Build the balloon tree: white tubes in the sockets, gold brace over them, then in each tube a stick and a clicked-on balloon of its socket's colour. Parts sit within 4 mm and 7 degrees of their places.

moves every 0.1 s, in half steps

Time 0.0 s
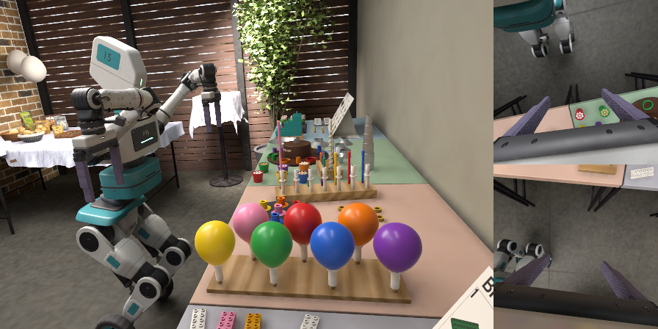C517 R390583485500600500476500403128e407527558 L454573650500600500523500597128e421519717

hold
R500496500 L500496500
R500488500e500488500 L500488500e500488500
R500476500e500474500 L500476500e500474500
R500466500e500464500 L500466500e500464500
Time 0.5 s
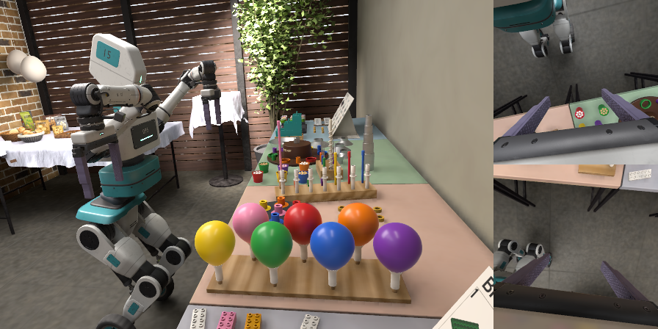C517 R390579485500600500476500403128e407524558 L454569650500600500523500597128e421516717

R500456500e500460500 L500456500e500460500
R500446500e498456499 L500448500e499456497
R500452500e498456499 L500452500e499456497
R500460500e500458500 L500458500e500458500
R500462500e500458500 L500460500e502460501
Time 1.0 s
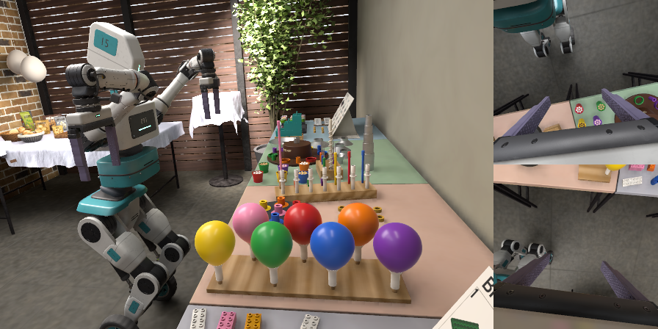C517 R390567485500600500476500403128e407512557 L454557650500600500523500597128e421504716

R500458500e500458500 L500460500e500460500
R500458500e500460500 L500458500e500460500
R500460500e500460500 L500460500e500460500
R500460500e500460500 L500462500e500460500
R500460500e500460500 L500460500e500460500
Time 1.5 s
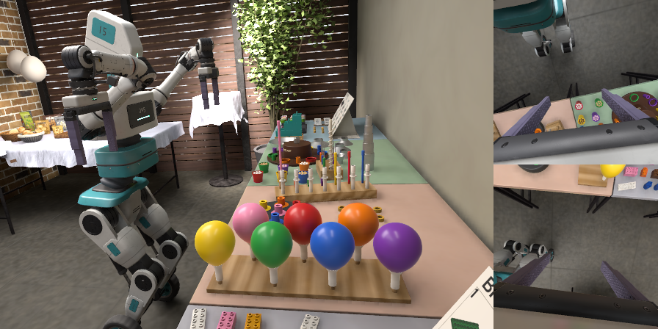C517 R390555485500600500476500403128e407501557 L454545650500600500523500597128e421493716

R500460500e500460500 L500458500e500460500
R500462500e500460500 L500460500e500460500
R500462500e500460500 L500464500e500460500
R500460500e500460500 L500462500e500460500
R500460500e500460500 L500460500e500460500
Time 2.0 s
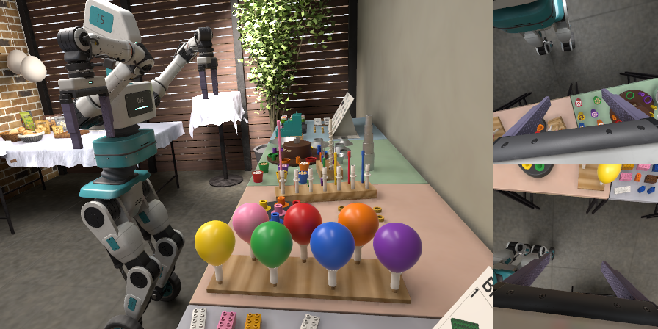C517 R390544485500600500476500403128e407490557 L454534650500600500523500597128e421482716

R500460500e500460500 L500460500e500460500
R500466500e502462501 L500466500e501462503
R500476500e504468501 L500476500e501466503
Re502482501 Le501480503
L500498500
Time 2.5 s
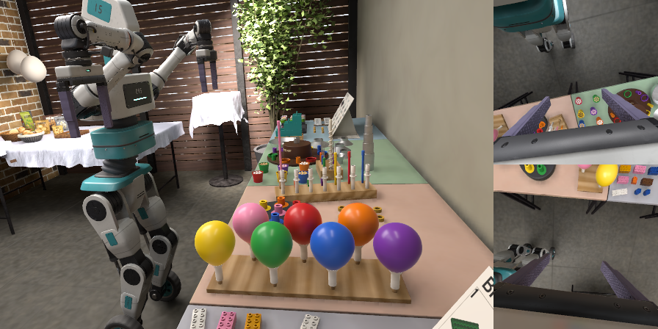C517 R390538485500600500476500403128e407481558 L454528650501600500523500597128e421473717

hold
hold
hold
R500498500
B501500497
B504500488
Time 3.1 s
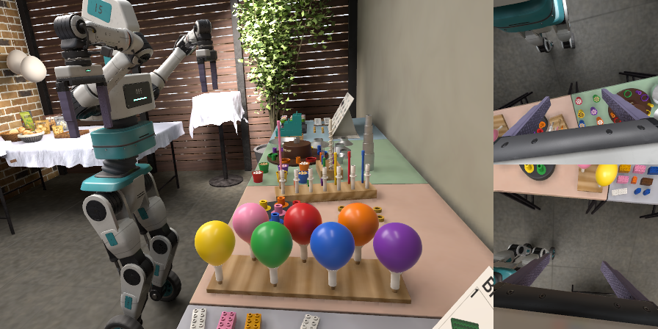C517 R389538485500600500476500403128e407482557 L454528649501600500524500597128e422474717

B508500477
L501500496 B512500467
R499500497 B516499457
B519499448
L501500498 B522499440
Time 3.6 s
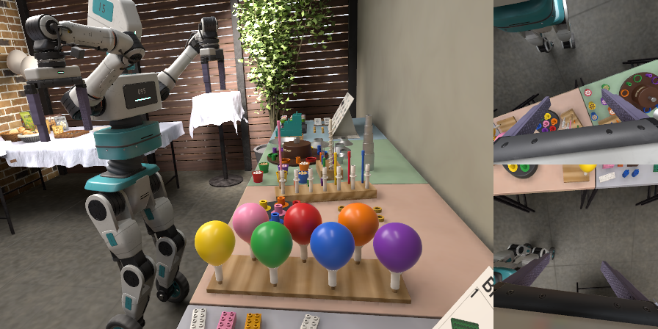C517 R374538477500600500461500408128e403481547 L464528630500600500539500592128e440473703

L501500498 B524499434
R500500500 B526498428
R498502499 B528498424
B529498422
B529498421
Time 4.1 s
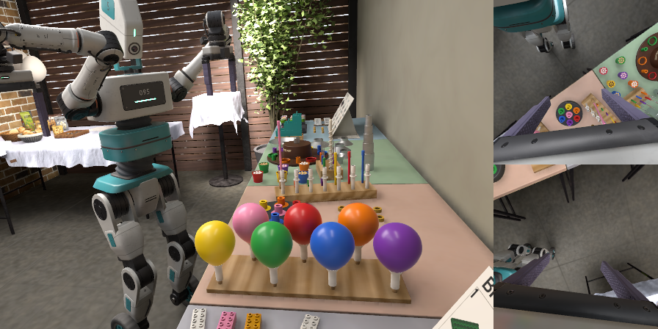C517 R344538470500600500437500422128e392481529 L473528591500600500563500578128e469473669

B528498421
B527498423
B526498427
B525498432
B523499438
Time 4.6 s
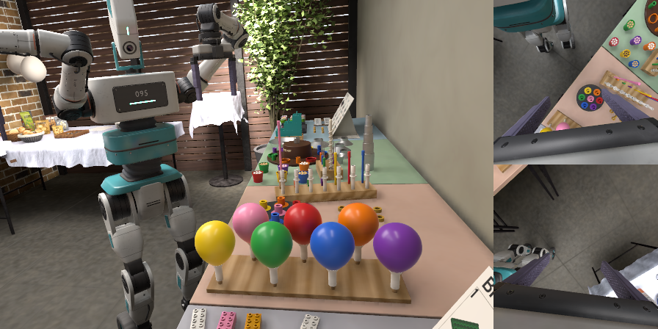C517 R313538471500600500418500443128e376481515 L470528552500600500582500557128e489473627

B520499445
R500498500 B517499453
B513499463
R502500501 B510500473
L501500503 B506500484
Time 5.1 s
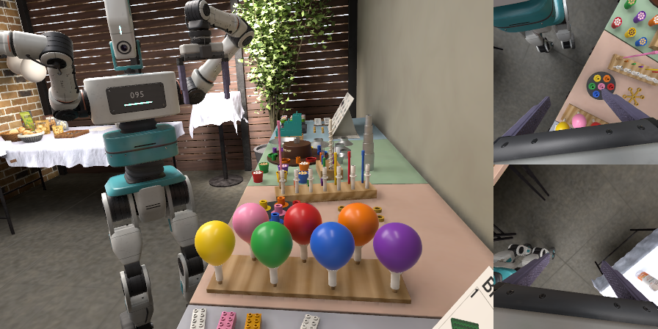C517 R298538475500600500410500455128e364481509 L465528532500600500589500545128e495473601

R504498499 L503500503 B503500495
B507500508
B518501523
L503502499 B531501537
R506502494 L506504496 B542502549
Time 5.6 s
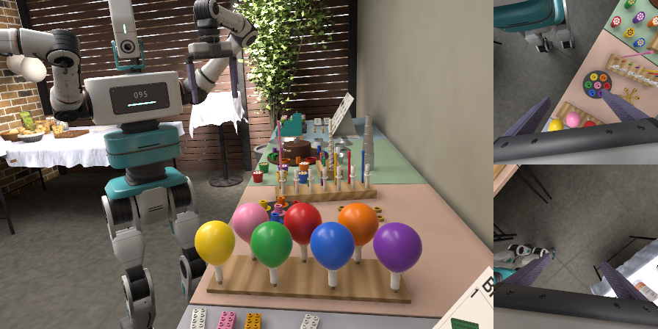C517 R313538461500600499414500449128e373481501 L475528531500600499586500551128e499474601

B550502560
R503500499 L502500501 B556503568
B560504572
R504500499 B561504572
B559504570
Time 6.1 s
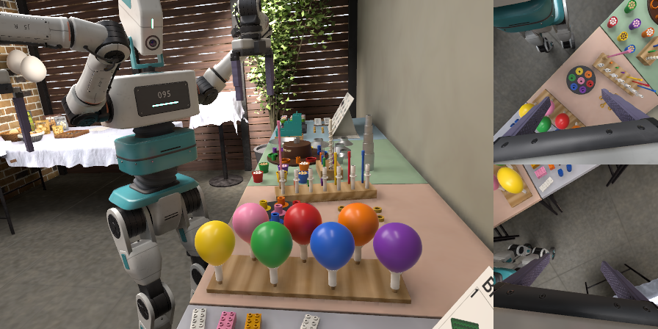C517 R363538425500600500428500430128e416482478 L504528531500600499571500570128e512474605

B554504565
R497498503 B546503557
B537502546
B527501533
B515500518
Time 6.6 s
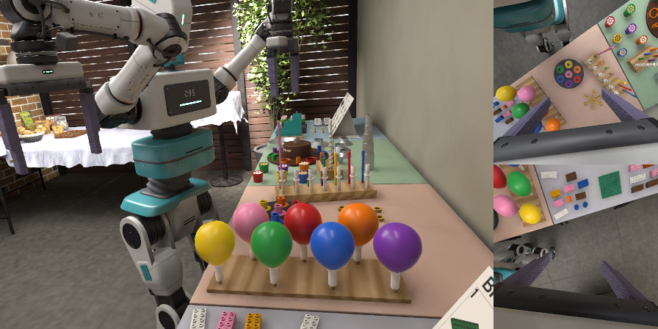C517 R413538405499600500444500417128e452482467 L529528538500600499556500583128e521474611

R494500500
L496498499
L496498499
hold
hold
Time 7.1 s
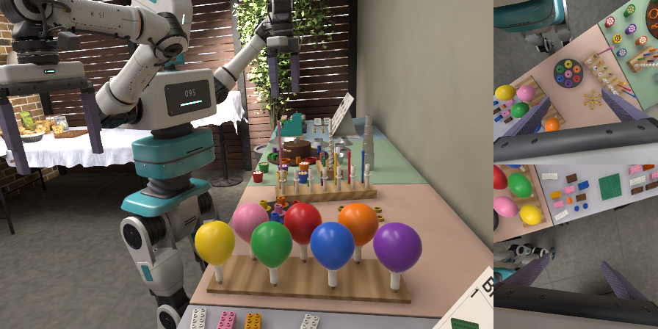C517 R413538405500600500444500417128e453482467 L529528537500600500556500583128e522474611

hold
hold
hold
hold
L499518508500502500460
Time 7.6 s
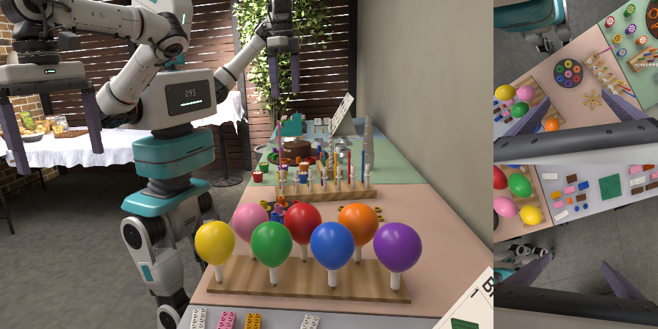C517 R413538405500600500444500417128e453482467 L529528538500600500556500583128e522474611

L498538518500504500460
L498564531500504500460
L496584539500506500460e515534545
L494594544500508500460e513538549
L495596547500508500460e511544548
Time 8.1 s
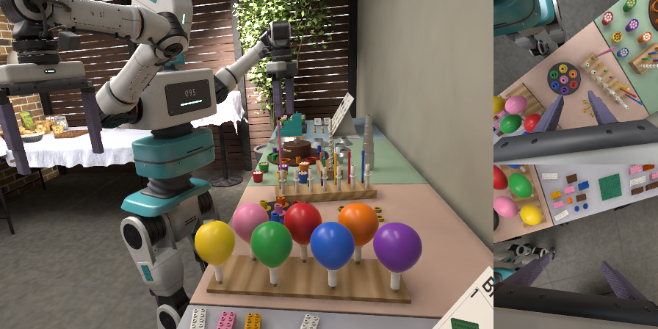C517 R413538405500600500444500417128e454481467 L528549547501600500560500580050e525481621

L495596547500508500479e512548546
L496596545500508500500e511548544
L494596544499508502500e508548540
L494596544501508503500e510560539
L496596545502508501500e509570541
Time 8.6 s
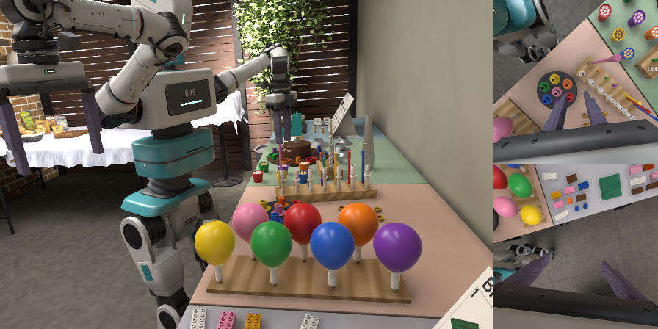C517 R413538405500600500444500417128e454481467 L527575559499600500566501575040e528496633

L496596545501508498500e504572537
L494594542501508498500e500572538
L496588539500508500500e496572537
L496574530500506500500e494548523
L497556520500504500500e496526513
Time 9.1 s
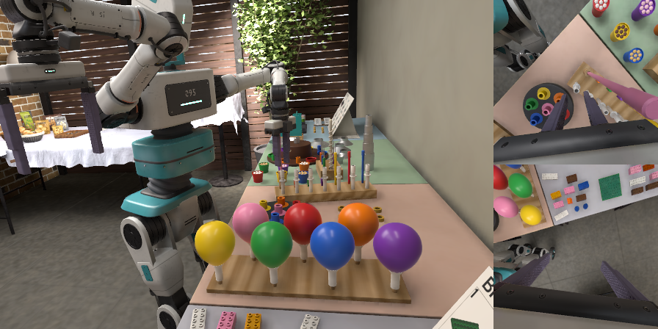C517 R413538405500600500444500417128e453481467 L525599569500600500571500570040e528513642

L499538510e499518504
L501524503e502514501
L502514501e502514501
L500508500e501510498
hold
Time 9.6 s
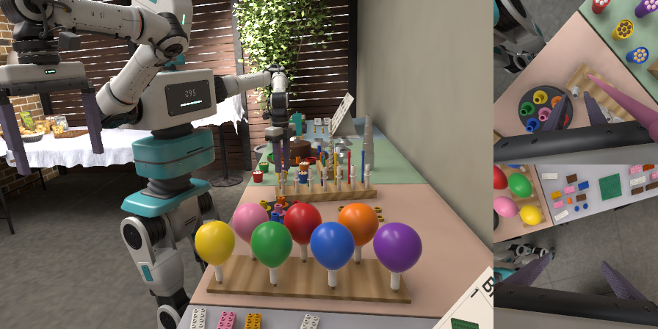C517 R413538405500600500444500417128e454482467 L525604570500600500571500570040e528517643

hold
L500500500
hold
hold
hold
L499516502
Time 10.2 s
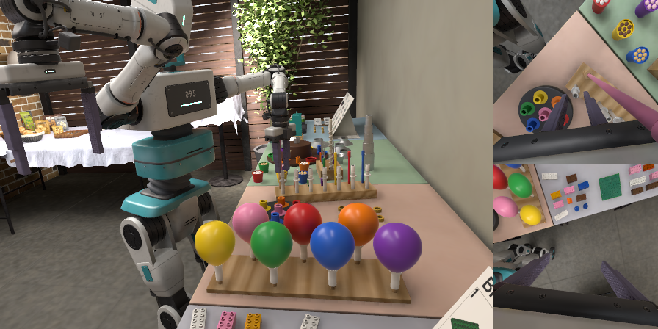C517 R413538405500600500444500417128e453482467 L525604570500600500571500570040e528518643

L499534502
L497544501500502500500
L497542501500502500460
L499528502
L499512502
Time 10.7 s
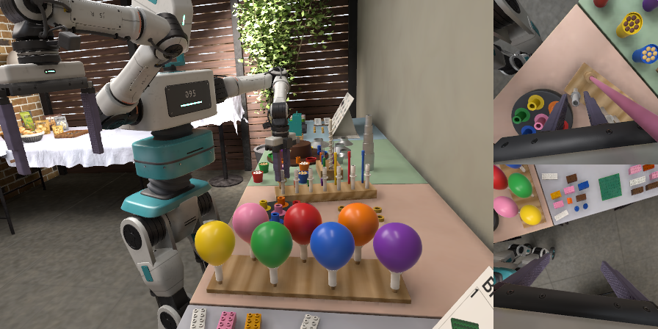C517 R413538405500600500444500417128e453482467 L525613571500600500572500569040e530520641

hold
hold
hold
hold
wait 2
L500488500
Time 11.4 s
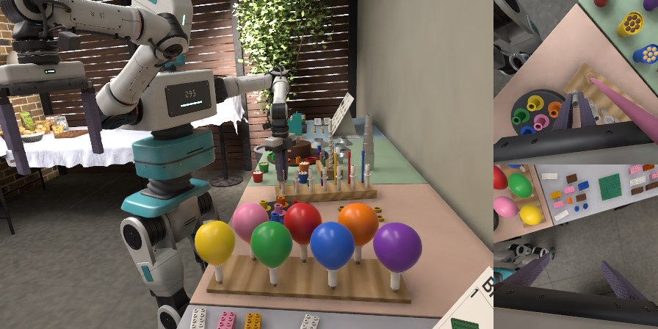C517 R413538405500600500444500417128e453482467 L525614571500600500572500569015e530520641

L500472500
L500460500
L501454498
L502456482
L503464459500498500500
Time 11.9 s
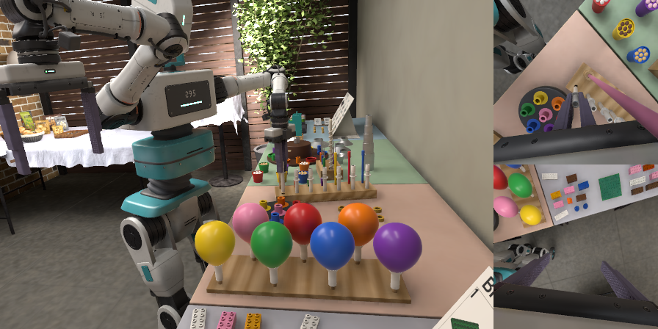C517 R413538405500600500444500417128e453482467 L525605570500600500572500569015e529518642

L508468431
L509466408500498500500e543460403
L509468398500498500500
L510472394500496500500
L512478394
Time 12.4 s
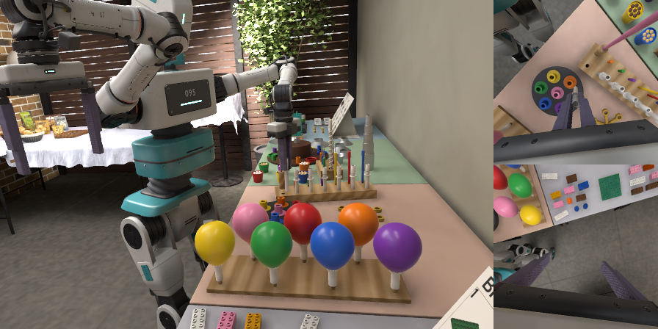C517 R413538405500600500444500417128e454481467 L527595545500600501570499571015e539509617

L512482394
L511490396498498499500
L511500404498496499500e499496407
L506516430
L505528460
